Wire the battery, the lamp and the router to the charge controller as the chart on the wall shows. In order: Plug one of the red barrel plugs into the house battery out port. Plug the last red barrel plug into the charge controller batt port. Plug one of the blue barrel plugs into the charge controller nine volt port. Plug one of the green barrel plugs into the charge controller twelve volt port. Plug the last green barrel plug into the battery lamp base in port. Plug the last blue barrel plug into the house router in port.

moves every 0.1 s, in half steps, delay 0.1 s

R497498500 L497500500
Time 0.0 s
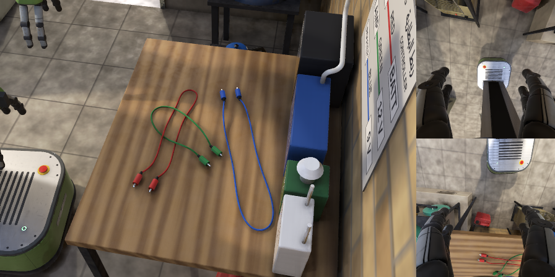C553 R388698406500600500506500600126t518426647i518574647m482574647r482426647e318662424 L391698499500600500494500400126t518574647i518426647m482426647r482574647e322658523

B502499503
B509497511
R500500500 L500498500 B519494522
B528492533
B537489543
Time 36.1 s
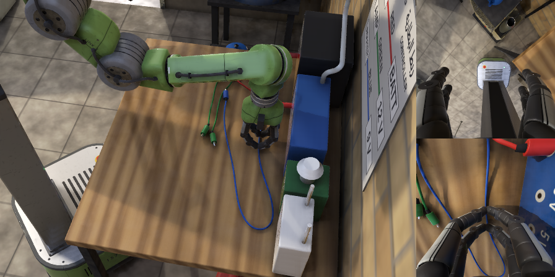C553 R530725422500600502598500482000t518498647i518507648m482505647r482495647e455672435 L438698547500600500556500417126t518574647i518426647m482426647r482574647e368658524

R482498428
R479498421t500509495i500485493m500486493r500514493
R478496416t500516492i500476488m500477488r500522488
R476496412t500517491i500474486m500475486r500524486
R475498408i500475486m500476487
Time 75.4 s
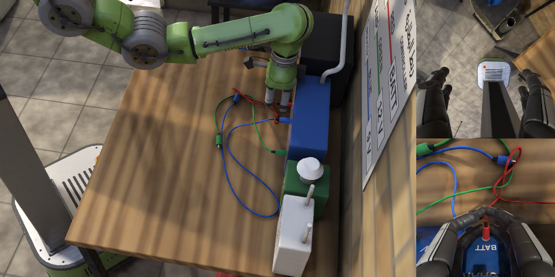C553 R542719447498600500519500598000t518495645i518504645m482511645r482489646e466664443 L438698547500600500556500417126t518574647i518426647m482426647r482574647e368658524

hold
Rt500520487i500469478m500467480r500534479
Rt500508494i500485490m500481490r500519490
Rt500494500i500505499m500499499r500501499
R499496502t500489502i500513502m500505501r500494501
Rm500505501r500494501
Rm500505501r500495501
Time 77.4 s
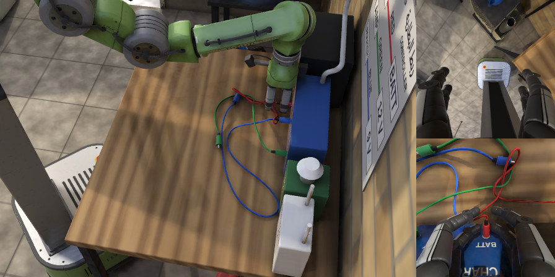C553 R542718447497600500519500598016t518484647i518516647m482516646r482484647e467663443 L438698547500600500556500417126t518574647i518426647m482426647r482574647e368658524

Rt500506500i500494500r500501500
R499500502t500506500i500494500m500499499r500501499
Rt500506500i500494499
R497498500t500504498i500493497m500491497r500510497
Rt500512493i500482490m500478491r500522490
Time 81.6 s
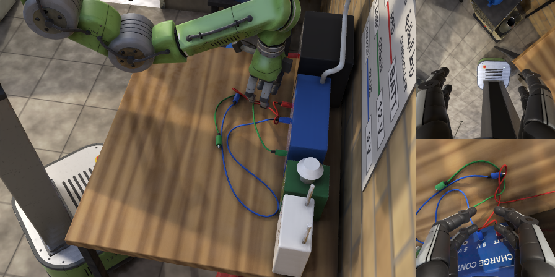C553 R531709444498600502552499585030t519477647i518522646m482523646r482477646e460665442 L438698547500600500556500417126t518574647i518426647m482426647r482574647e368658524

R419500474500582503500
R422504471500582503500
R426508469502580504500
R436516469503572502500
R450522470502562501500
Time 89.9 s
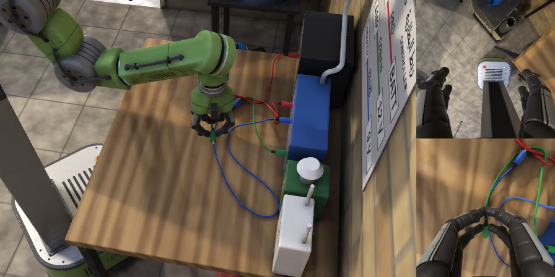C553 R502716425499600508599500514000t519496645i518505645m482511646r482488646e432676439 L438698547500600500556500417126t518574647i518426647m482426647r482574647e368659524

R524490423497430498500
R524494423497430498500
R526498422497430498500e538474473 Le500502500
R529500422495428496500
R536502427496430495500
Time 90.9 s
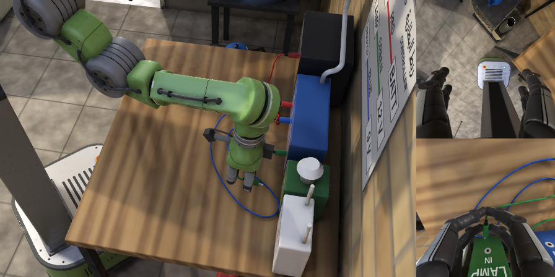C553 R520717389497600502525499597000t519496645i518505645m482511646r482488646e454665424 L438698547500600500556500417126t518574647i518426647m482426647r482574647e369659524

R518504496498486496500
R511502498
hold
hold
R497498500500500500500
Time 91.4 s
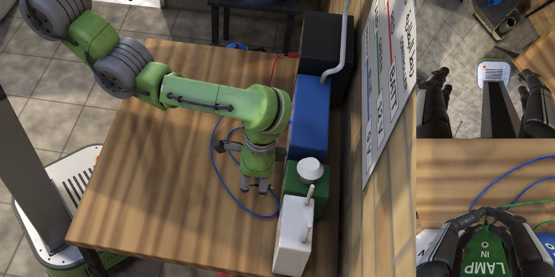C553 R525718387499600501513500599000t519496645i518505645m482511646r482488646e458664422 L438698547500600500556500417126t518574647i518426647m482426647r482574647e368659524

hold
hold
R503498500498500499500e504512498
R510498497500498497500e507510498
R514498498500498497500e511502496
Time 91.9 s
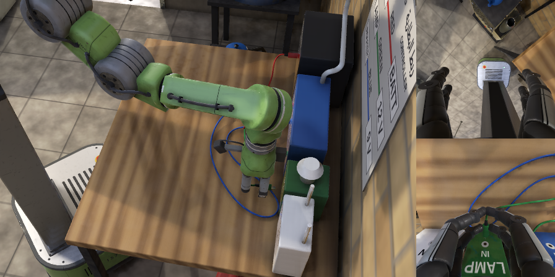C553 R525718387499600500513500599000t519496645i518505645m482511646r482488646e458665422 L438698547500600500556500417126t518574647i518426647m482426647r482574647e369659524

R515496496
R511498498
R508498499
R510496497
R510496497
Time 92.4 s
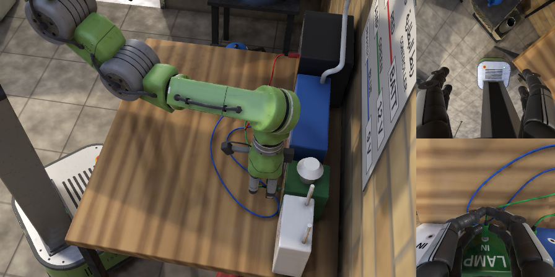C553 R529718386499600500512500599000t519496645i518505645m482511646r482488646e461664421 L438698547500600500556500417126t518574647i518426647m482426647r482574647e369659524

R510496497
R512496497
R515496496
R517496498
hold
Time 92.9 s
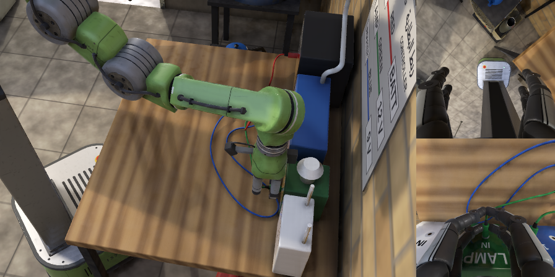C553 R531718386499600500512500599000t519496645i518505645m482511646r482489646e463663420 L438698547500600500556500417126t518574647i518426647m482426647r482574647e369659524

hold
hold
R501498498
R497498500
R496498499
R494498501
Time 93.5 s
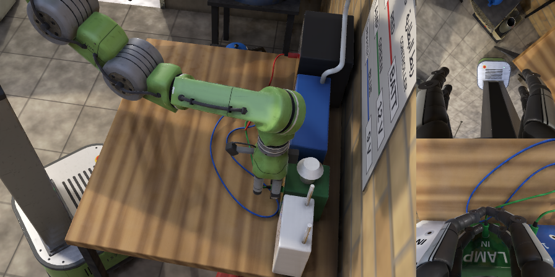C553 R531718386500600500512500599000t519496645i518505645m482511646r482488646e463663420 L438698547500600500556500417126t518574647i518426647m482426647r482574647e369659524

hold
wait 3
R497498500t500520488i500470480m500466479r500534479
Rt500505496i500487492m500482491r500518491
R500498500t500488501i500509500m500503499r500497499
Rt500482502i500518502m500511501r500489501
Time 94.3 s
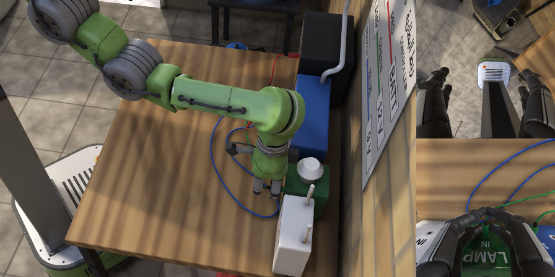C553 R531718386500600500512500599000t519495645i518505645m482512646r482488646e462663421 L438698547500600500556500417126t518574647i518426647m482426647r482574647e369659524

Rt500484502m500513501r500488501
R497492500m500511501r500489501
R494478505i500505500m500504500r500496500
R486466512498498499500
R477460533500484500500
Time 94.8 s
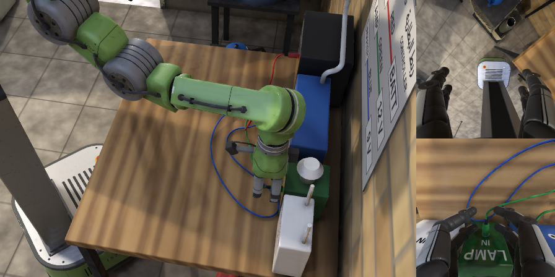C553 R531716386500600500512500599029t519477647i518522647m482524647r482476647e462663421 L438698547500600500556500417126t518574647i518426647m482426647r482574647e369659524

R471460558502470501500m500499500r500501500
R467470583500458503500
R465484599499452504500
R466494607499448504500
R468498609500448503500
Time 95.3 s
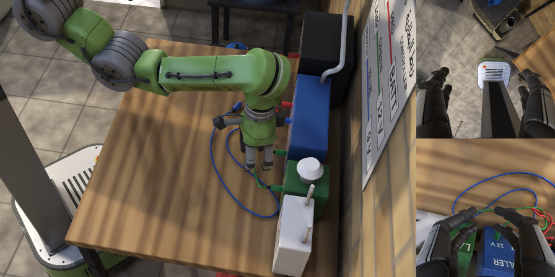C553 R524709402499600499485501599030t519477647i518523646m482523647r482477647e454664429 L438698547500600500556500417126t518574647i518426647m482426647r482574647e369659524

R469500607500448503500
R469500607500450503500
R471502608499450504500
R473504608499450504500
R477512596500454503500
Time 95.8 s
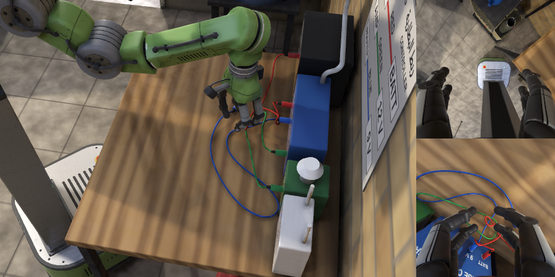C553 R517709430498600497443501582030t519477647i518523646m482523647r482477647e444666439 L438698547500600500556500417126t518574647i518426647m482426647r482574647e369659524

R484520581502460501500
R495528556502470501500
R501532536502478501500
R504526518502488501500
R501516508
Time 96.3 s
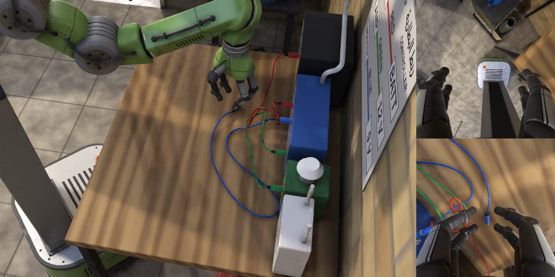C553 R514714448497600495420501560030t519477647i518523646m482523647r482477647e441668443 L438698547500600500556500417126t518574647i518426647m482426647r482574647e369659524

R500506503
hold
hold
hold
R497510500498502499500t500505500i500496500m500495500r500505500
R497520500498506499500t500507498i500492498m500492498r500509498
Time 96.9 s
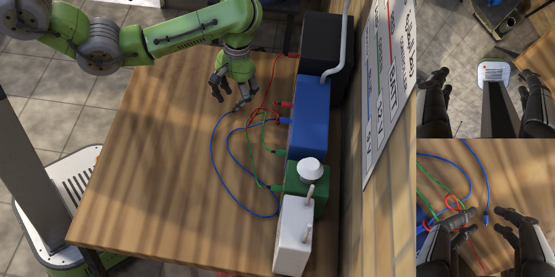C553 R515717449497600496419500558030t519477647i518523646m482523647r482477647e442668443 L438698547500600500556500417126t518574647i518426647m482426647r482574647e369659524

R496530499500508500500t500502500i500499500m500498500r500502500
R496532499500510500500t500503499i500496499m500496499r500504499
R497532500501510498500t500509497i500488496m500487496r500513496
R496530502501508498500t500502500i500498500m500498500r500503500
R497526500500506500500t500497501i500503501m500503501r500497501
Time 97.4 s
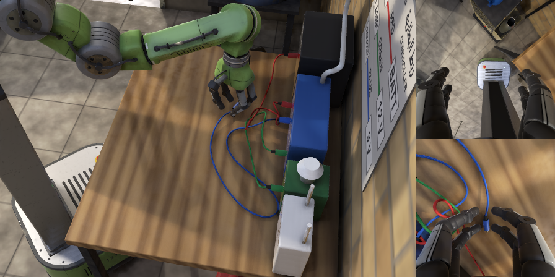C553 R515724449497600496423500564016t519484645i518516645m482515645r482485645e441671443 L438698547500600500556500417126t518574647i518426647m482426647r482574647e369659524

R497518500t500494502i500507503
R498510499
R497506500m500502501
R497504500r500498501
Rr500497501
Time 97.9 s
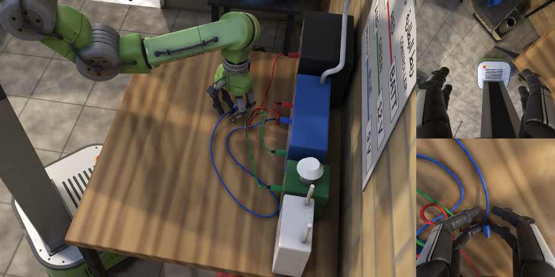C553 R515728449497600496425500566021t519482646i518518646m482517646r482483646e440672443 L438698547500600500556500417126t518574647i518426647m482426647r482574647e369659524

R498504499500500500500m500502501
Rt500502500i500497500m500499501r500501501
Rt500504500i500495500m500497501r500503501
Rt500504500r500504501
Rt500504500i500495500m500496500r500505500
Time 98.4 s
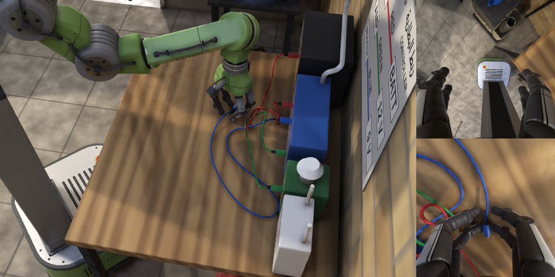C553 R515728450497600496425500566017t519483646i518517647m482517646r482484646e440673443 L438698547500600500556500417126t518574647i518426647m482426647r482574647e369659524

Rt500504500i500495500m500495500r500506500
Rt500504500i500495500m500495500r500506500
R496506499t500504500i500495500m500499500r500501500
Rt500504501i500495500m500500499
Rt500504500i500495499m500500499r500500499
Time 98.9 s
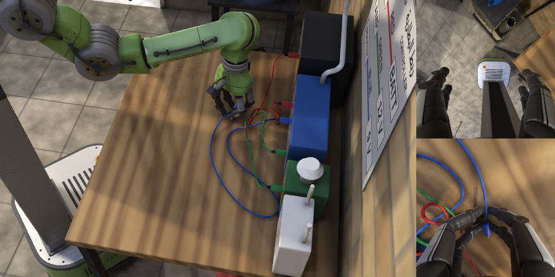C553 R515728450498600496425501566004t519490646i518510647m482514647r482487647e440673443 L438698547500600500556500417126t518574647i518426647m482426647r482574647e369659524

Rt500505500i500494500
Rt500506499i500493499
Rt500506499m500501500
Rt500506497i500491496m500494498r500506498
R496504499t500515492i500478488m500482492r500519492
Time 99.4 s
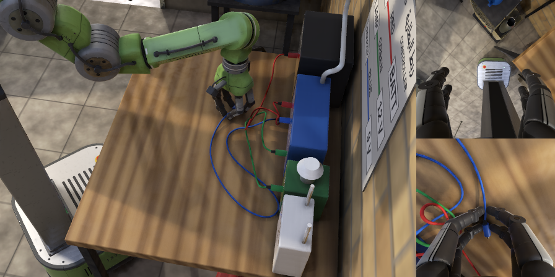C553 R515728450497600496425501566000t519492648i518508648m482515646r482486646e440673443 L438698547500600500556500417126t518574647i518426647m482426647r482574647e369659524

R496500499t500523487i500468480m500471486r500529485
R497490498t500525486i500465478m500470484r500531483
R497478498
R497466500t499522487
R497462500
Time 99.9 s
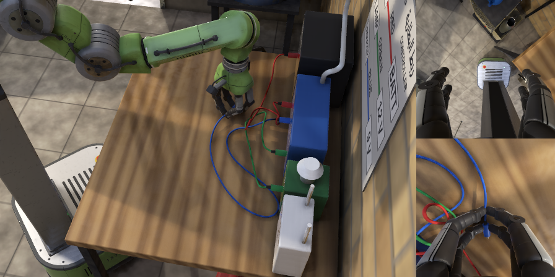C553 R515727449497600496425500566000t519496646i518506647m482512645r482489646e440672443 L438698547500600500556500417126t518574647i518426647m482426647r482574647e369659524

R497466500
R498474499
R500482500
R500490500
hold
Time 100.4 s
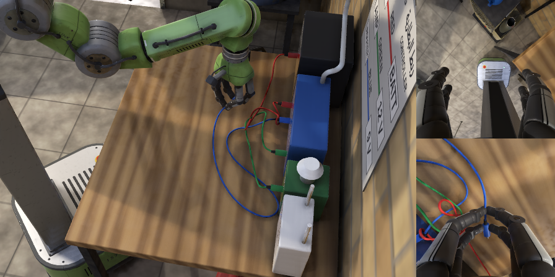C553 R514719449497600496425501566000t519496646i518506647m482512645r482489646e441670443 L438698547500600500556500417126t518574647i518426647m482426647r482574647e369659524

hold
R497484488500506500500t499524484i500462473m500466479r500535478
R493468472500512500500t499525484i500461472m500465478r500536477
R481454453500518500500
R466454439499524502500
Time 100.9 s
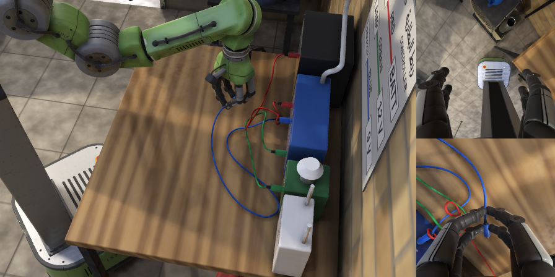C553 R514716447497600496428500569000t519496646i518506647m482512645r482489646e441669443 L438698547500600500556500417126t518574647i518426647m482426647r482574647e369659524

R446464426499530502500
R430480417499534502500
R434494405499534502500
R449498396498534503500
R465500388498534503500
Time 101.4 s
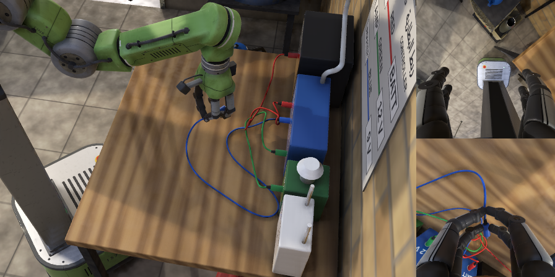C553 R501709428496600497448500585000t519496646i518506647m482512645r482489646e430667440 L438698547500600500556500417126t518574647i518426647m482426647r482574647e369659524

R477502385498534503500
R488502383498534503500
R493500384498534503500
R503498384499534502500
R514498385499534502500i500461471
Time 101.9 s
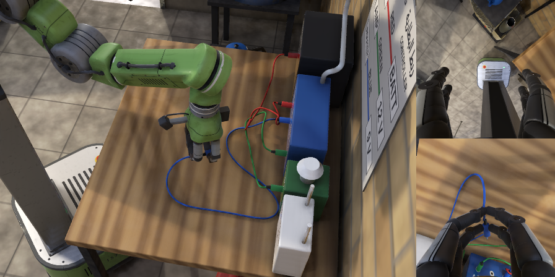C553 R496709399493600499475500597000t519497646i518506647m482512645r482489646e434666435 L438698547500600500556500417126t518574647i518426647m482426647r482574647e369659524

R527498388497534500500
R539500392497534500500
R555504398497534500500
R565510408497534500500
R566520430497530500500
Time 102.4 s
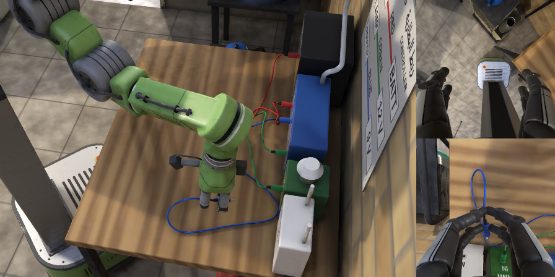C553 R504710371491600501506499600000t519497646i518506647m482512645r482489646e451662418 L438698547500600500556500417126t518574647i518426647m482426647r482574647e369659524

R559526452498526499500
R548526473497518498500
R537520488497512498500
R522514497
R513508500
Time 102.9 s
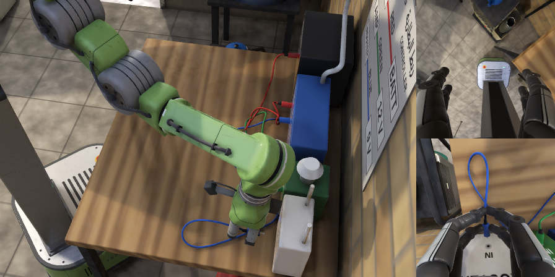C553 R518716359490599503525500597000t519497646i518506647m482512645r482489646e464657406 L438698547500600500556500417126t518574647i518426647m482426647r482574647e369659524

R504502501500502497500
R500500500
hold
Rt500525484
hold
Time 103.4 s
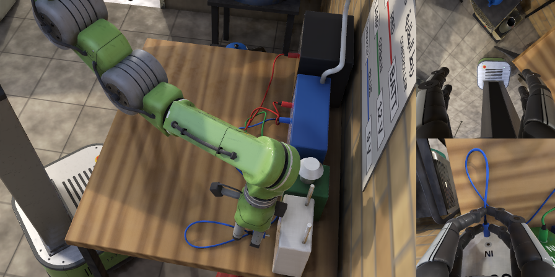C553 R520717359491600503527500596000t519497645i518506647m482512645r482489646e465657406 L438698547500600500556500417126t518574647i518426647m482426647r482574647e369659524

hold
R501496498
R507496498
R510498497500498500500
R511498498
R510498497
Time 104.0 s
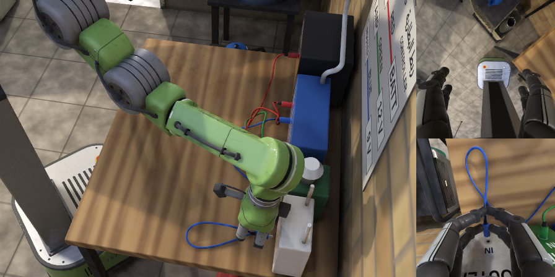C553 R522717358491600503526500596000t519497645i518506647m482512645r482489646e467656405 L438698547500600500556500417126t518574647i518426647m482426647r482574647e369659524

R510496497498500499500
R507498500
R510496500498500496500
R511496498498500493500
R511496498497500490500
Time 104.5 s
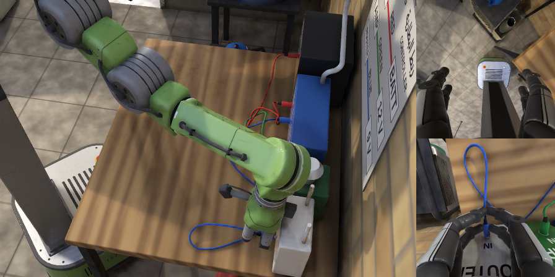C553 R525717358492600502526500596000t519497645i518506647m482512645r482489646e469654404 L438698547500600500556500417126t518574647i518426647m482426647r482574647e369659524

R512496497
R515496496499500494500
hold
hold
hold
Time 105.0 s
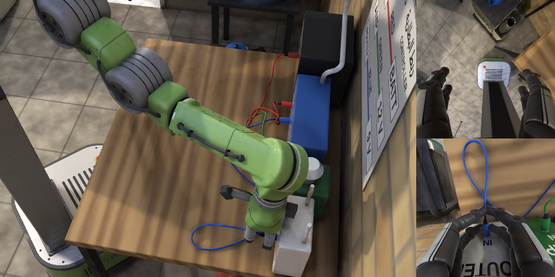C553 R526718358496600501527500596000t519497645i518506647m482512645r482489646e469655404 L438698547500600500556500417126t518574647i518426647m482426647r482574647e369659524

hold
R501496498
R497496500
R494496501
R494496501
hold
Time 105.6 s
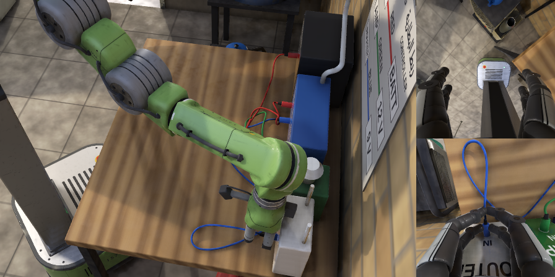C553 R526718358496600501526500596000t519497645i518506647m482512645r482489646e468656405 L438698547500600500556500417126t518574647i518426647m482426647r482574647e369659524

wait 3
Rt500521486i500465475m500468481r500532480
R497496500t500505495i500483489m500484492r500516491
R499496502t500487500i500507498m500504500r500496499
R500496500t500481502i500517500m500511502r500488501
Rt500480502i500521501m500512501r500487501
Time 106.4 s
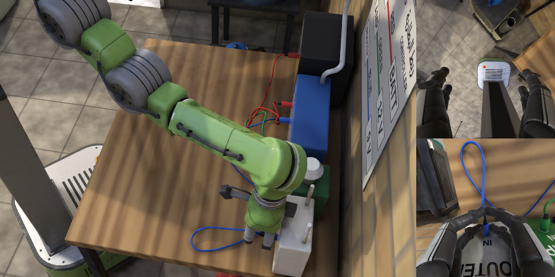C553 R526718358496600501527500596001t519490645i518507645m482514645r482487645e467656405 L438698547500600500556500417126t518574647i518426647m482426647r482574647e369659524

R497494500t500488501m500511501
R490480503t500497500i500505500m500504500r500496500
R481464505
R458450509498500496500m500499500r500501500
R435444513498500493500t500497500i500503500m500503500r500496500
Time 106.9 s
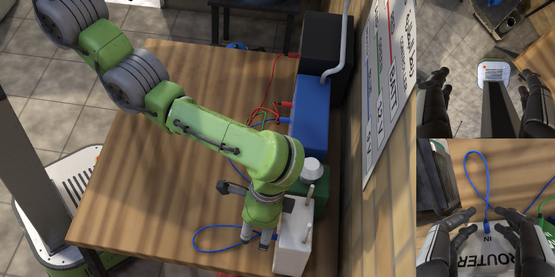C553 R524713358497600501526500596032t519476647i518524646m482524646r482476646e466656406 L438698547500600500556500417126t518574647i518426647m482426647r482574647e369659524

R410444517499500492500t500491500i500509500m500509500r500491500
R395450519499500492500t500485500i500515500m500515500r500485500
R398462518499500492500t500484500i500516500m500516500r500484500
R412470516499500492500
R432478514499500494500
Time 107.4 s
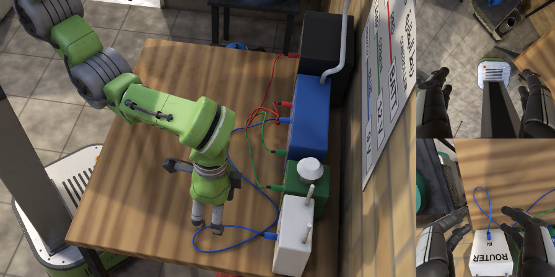C553 R501700363506600498526501596062t519460647i518539646m482539647r482461646e448663415 L438698547500600500556500417126t518574647i518426647m482426647r482574647e369659524

R447484510
R465488506500500500500e476488515 Le500502500
R478492503
R488496503502500501500
hold
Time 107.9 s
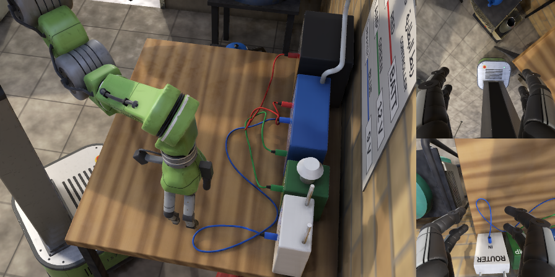C553 R492697364509600497527501596069t519457647i518542646m482542647r482458646e439663421 L438698547500600500556500417126t518574647i518426647m482426647r482574647e369659524

hold
hold
hold
hold
hold
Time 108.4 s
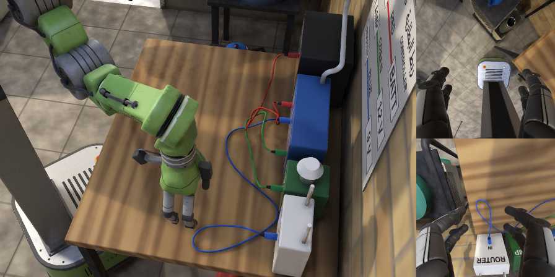C553 R491697365508600498526500596069t519457647i518542646m482542647r482458646e439663421 L438698547500600500556500417126t518574647i518426647m482426647r482574647e369659524

hold
hold
hold
hold
hold
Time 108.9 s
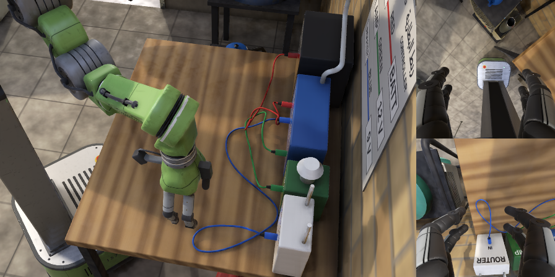C553 R491697365508600498526500596069t519457647i518542646m482542647r482458646e439663421 L438698547500600500556500417126t518574647i518426647m482426647r482574647e369659524

done
